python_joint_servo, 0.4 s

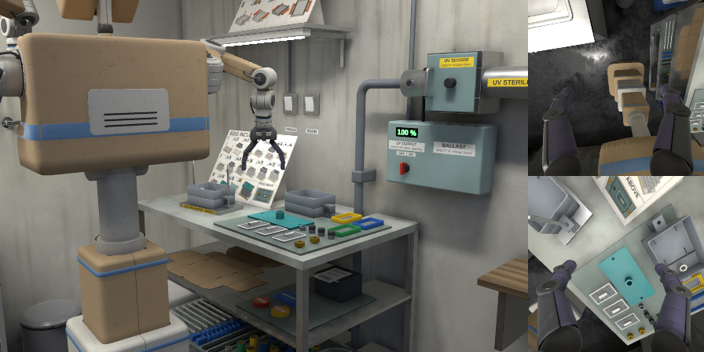R joints 108 26 101 120 70 -4 -113, 192 -588 179, 14 -9 -99, -55 -84 0, 120, tips 0 -68 146, 0 68 147. L joints 142 1 -129 82 -60 55 -103, 430 123 398, 0 0 -100, -1 -100 0, 126, tips 0 75 146, 0 -74 147. Torso joints 636. Base. Camera -1223 432 458, 80 -58 -18, -59 -81 -1
right.servo_j([1.893, 0.455, 1.760, 2.100, 1.223, -0.077, -1.968])
right.gripper.move(0.120)
right.move_thumb(0.000, -0.068, 0.146)
right.move_index(0.000, 0.068, 0.147)
left.servo_j([2.478, 0.018, -2.253, 1.435, -1.050, 0.959, -1.790])
left.gripper.move(0.126)
left.move_thumb(0.000, 0.075, 0.146)
left.move_index(0.000, -0.074, 0.147)
torso.move(0.636)
base.move(0.000, 0.000, 0.000)

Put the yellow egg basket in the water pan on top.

right.servo_j([1.859, 0.724, 1.750, 2.000, 1.207, -0.131, -1.834])
left.servo_j([2.478, 0.018, -2.255, 1.434, -1.051, 0.960, -1.791])
